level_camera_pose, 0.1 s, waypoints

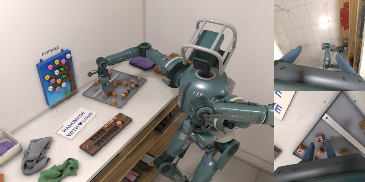R -233 1053 1468, 0 100 0, -40 0 92, 33. L 202 763 664, 0 100 0, -48 0 88, 110. Base. Camera 1927, -1 59 81, 100 1 0
R442763617500600500460500592033 L550691416500600500452500588110 B500500500

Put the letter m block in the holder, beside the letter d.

R442765617500600500460500592033 L550690416
